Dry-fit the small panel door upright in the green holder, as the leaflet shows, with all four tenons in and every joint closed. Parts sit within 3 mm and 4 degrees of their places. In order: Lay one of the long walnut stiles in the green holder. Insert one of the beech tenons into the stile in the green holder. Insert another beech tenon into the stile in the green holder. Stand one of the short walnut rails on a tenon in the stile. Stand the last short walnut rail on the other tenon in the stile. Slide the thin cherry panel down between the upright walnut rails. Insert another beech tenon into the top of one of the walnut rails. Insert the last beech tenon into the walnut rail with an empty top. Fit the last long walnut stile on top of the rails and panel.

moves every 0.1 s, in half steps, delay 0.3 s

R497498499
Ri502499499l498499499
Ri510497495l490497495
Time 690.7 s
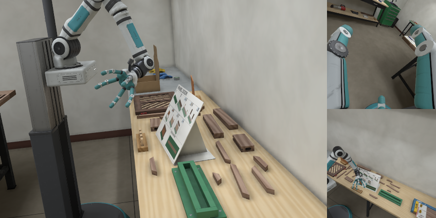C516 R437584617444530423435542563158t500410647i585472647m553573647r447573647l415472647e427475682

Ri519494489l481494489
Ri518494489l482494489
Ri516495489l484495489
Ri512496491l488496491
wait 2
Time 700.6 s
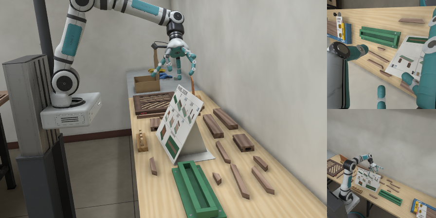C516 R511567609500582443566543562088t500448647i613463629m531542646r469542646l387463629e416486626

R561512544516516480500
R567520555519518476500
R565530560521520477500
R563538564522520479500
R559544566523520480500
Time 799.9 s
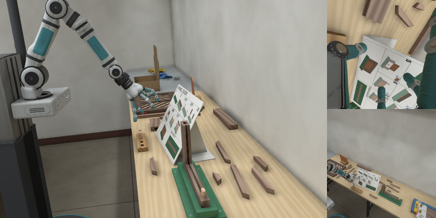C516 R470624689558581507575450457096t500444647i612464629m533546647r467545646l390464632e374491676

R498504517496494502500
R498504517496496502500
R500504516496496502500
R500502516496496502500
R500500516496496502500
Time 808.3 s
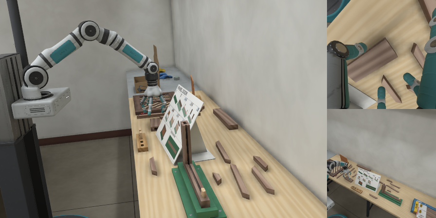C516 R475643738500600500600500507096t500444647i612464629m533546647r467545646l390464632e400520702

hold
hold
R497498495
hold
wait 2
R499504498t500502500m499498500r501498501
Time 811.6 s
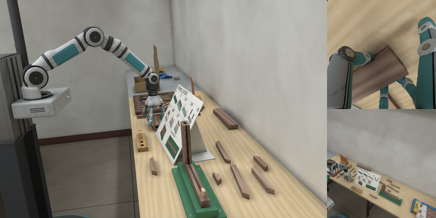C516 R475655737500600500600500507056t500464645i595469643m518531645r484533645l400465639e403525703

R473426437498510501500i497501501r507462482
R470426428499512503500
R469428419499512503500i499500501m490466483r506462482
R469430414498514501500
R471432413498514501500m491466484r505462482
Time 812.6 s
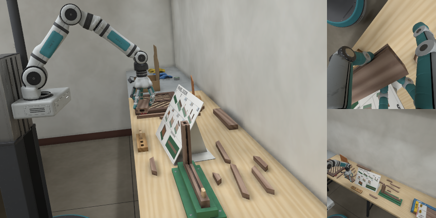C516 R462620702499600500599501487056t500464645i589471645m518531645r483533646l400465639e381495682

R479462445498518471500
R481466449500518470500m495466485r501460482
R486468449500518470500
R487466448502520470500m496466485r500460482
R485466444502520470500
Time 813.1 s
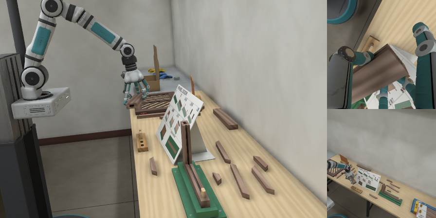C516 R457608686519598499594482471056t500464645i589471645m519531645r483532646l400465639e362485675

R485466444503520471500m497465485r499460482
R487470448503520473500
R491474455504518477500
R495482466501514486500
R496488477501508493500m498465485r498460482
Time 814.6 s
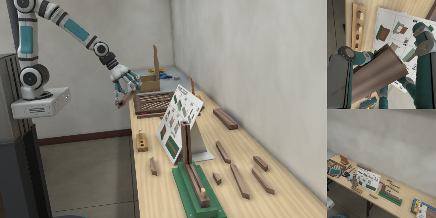C516 R454596665553585492569452446056t500463645i589471645m519530645r483532646l400465639e341481670

B516451500
B517445500
B518443499
B518445499
B517450500
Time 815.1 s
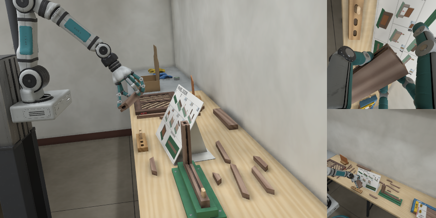C516 R461596643553585492569452446057t500463645i589471645m519530645r483532646l400465639e348481649

B514459500
B509470500
R496496505499500498500 B505483500
hold
hold
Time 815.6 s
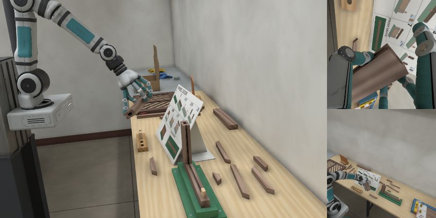C516 R470597617552585492569452446057t500463645i589471645m519530645r483532646l400465639e356481624

hold
hold
hold
R500498488501502497500 B500500500
R500500479502506492500
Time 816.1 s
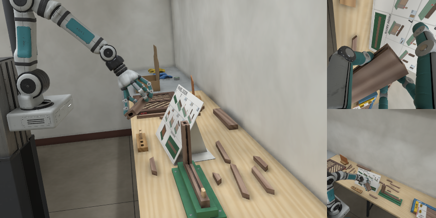C516 R470596617553584492569451446057t500463645i589471645m519530645r483532646l400465639e356481623

R504502466505512488500
R510502451508516482500
R516506439511520478500
R519508430513520474500
R523506426516520475500
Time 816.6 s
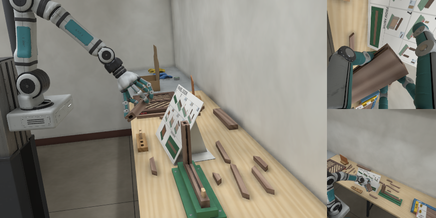C516 R472597610560579491560448439057t500463645i589471645m519530645r483532646l400465639e357481622

R524504423518520474500
R526504422521520475500
R527506421521518475500
R529506420523516476500
R531508419523516476500m498464484
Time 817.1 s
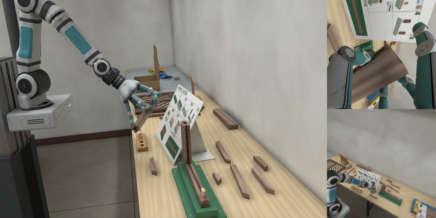C516 R479599591575565490534449421057t500463645i589471645m519530645r483532646l400465639e367482617

R533508418525514475500
R533508415526512477500
R533508411526510477500
R532508409526510477500
R533508407528506476500
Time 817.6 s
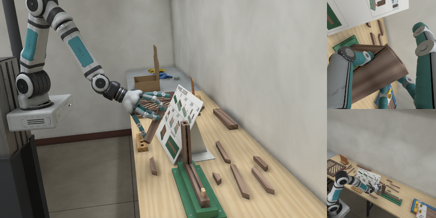C516 R489601569587549493513464408057t500463645i589471645m519530645r483532646l400465639e382489604

R535508406527504474500
R535510401525502475500
R536508398524498473500
R534508395523494471500
R532510396520492473500
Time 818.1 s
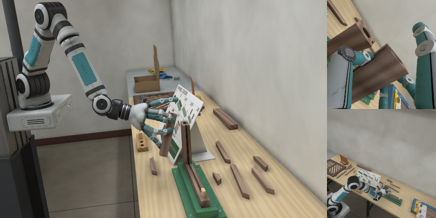C516 R498604546595532498503485401057t500463645i589471645m519530645r483532646l400465639e392500588

R529508407517490477500
R526506422512490480500
R516502446506494485500
R510500467503496489500
R504496486
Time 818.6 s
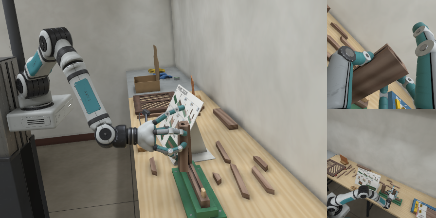C516 R508606517599506511511504401057t500463645i589471645m519530645r483532646l400465639e400528564

hold
hold
R497496504
hold
R501498497
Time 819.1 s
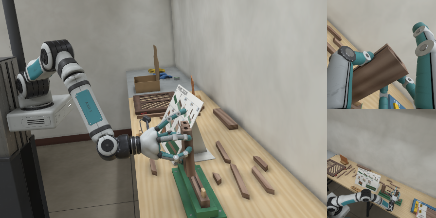C516 R510607513599502513513505401057t500463645i589471645m519530645r483532646l400465639e401534560

R505498493
R509502484
R513504477
R515504469
R517506465501502502500t501540475m497464484r495462484
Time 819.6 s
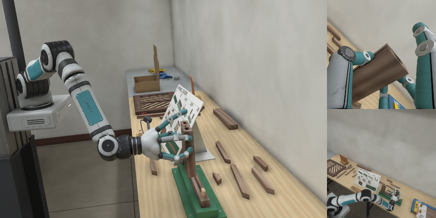C516 R511607511599502513513505401057t500463645i589471645m519530645r483532646l400465639e402536560

R519506464
R519506464
R517506468
R515504473
R510500481
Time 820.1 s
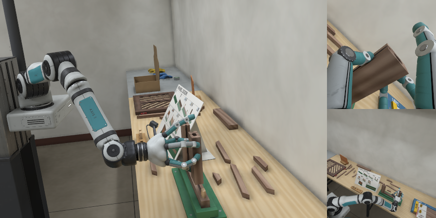C516 R517610501599502512512506401057t500463645i589471645m519530645r483532646l400465639e403546556

R505500488
hold
hold
hold
hold
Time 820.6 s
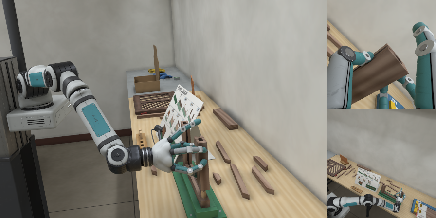C516 R520611496599503512512506401057t500463645i589471645m519530645r483532646l400465639e404553555

hold
hold
R498496505
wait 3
R496498502501500502500
R496500502
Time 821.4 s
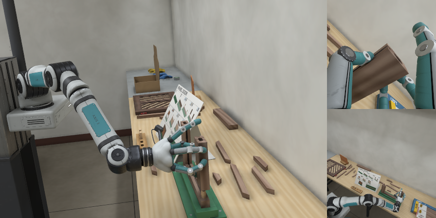C516 R520611496599502512512506401057t500463645i589471645m519530645r483532646l400465639e404553555

R496502502
R496506500
R497506499t501540475m496464483
R498506501
R499506503498500501500
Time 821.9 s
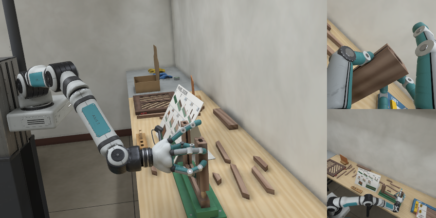C516 R520612496599503512512507401057t500463645i589471645m519530645r483532646l400465639e404554555

R497508504
R496508502
R496508502
R496508502
R498506501
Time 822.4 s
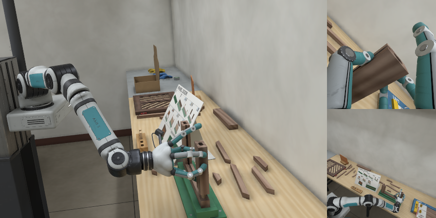C516 R520615496599504512512506401057t500463645i589471645m519530645r483532646l400465639e404556555

R498506501
R497508504
R497508504
R498508501
R498508501
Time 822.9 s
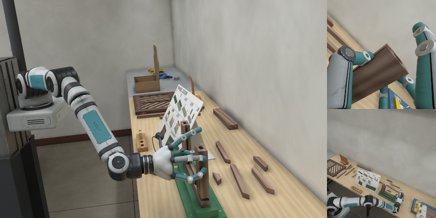C516 R520618496599504512512506401057t500463645i589471645m519530645r483532646l400465639e404558554

R496506502
R497508504
R499510503501500502500t501540475m495464483
R497512504t501540475
Rt501541475
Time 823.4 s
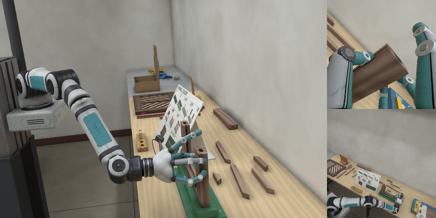C516 R520620496599503512512506401057t500463645i589471645m519530645r483532646l400465639e404560554

R499496503500500500500t501541475
Rt501541475
Rt501541475
Rt501541475
R496498502t501541475
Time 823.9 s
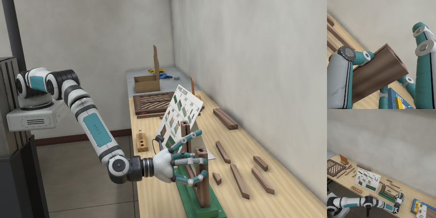C516 R520620496599504512512507401056t500463645i589471645m520530645r483532646l400465639e404561554

Rt501541475
R496498502t501523490m496480493r498479494l499501500
Rt500501500m500499500r500499500l499500500
Rt500499500m501500500r500501500
R497498504m501500500r499501500l500501500
Rm501500500
Rt500500499m501500500r498500500
Rt500496500i502500499m503503500r495503500l498500499
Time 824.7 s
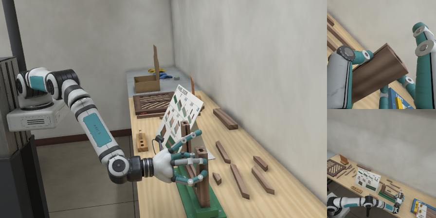C516 R520620496599504512512507401060t500460646i589471645m520531646r484534646l400464639e404560554

Rt500490500i512496493m508508500r490507500l494500496
Rt500488501i516495490m509509500r487509500l487499490
Rt500493501i516495489m506506500r490505500l492500494
Ri512496491r496501500l490498492
Ri509497493
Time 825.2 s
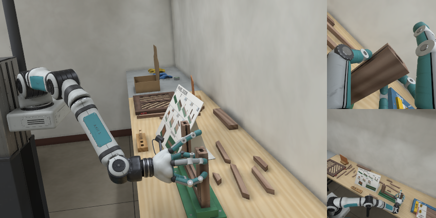C516 R520620496599504512512507401074t500454646i595469642m525536646r477539646l400465639e404560554

R492496502i506498495
R482494501l496499496
R470488498
R458480498498500501500
R455468502496500502500l496499497
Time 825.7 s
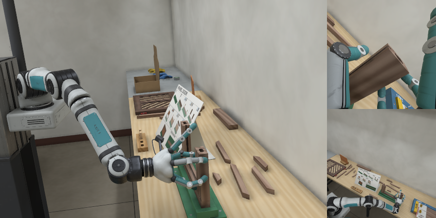C516 R519620496599504512512507401085t500449647i612464630m529541646r470541646l389464631e404559554

R460450506493504504500l496499496
R474432514487506505500l497499497
R488414525482508508500
R500408530478508510500
R505408534474510512500
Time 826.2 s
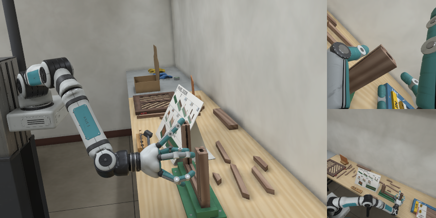C516 R509612496599506509509503400085t500449647i612464630m529541646r470541646l388464629e399541555

R508416535471512514500
R509424536469510515500
R509432536467510516500
R510438535467510516500
R510442535468508517500
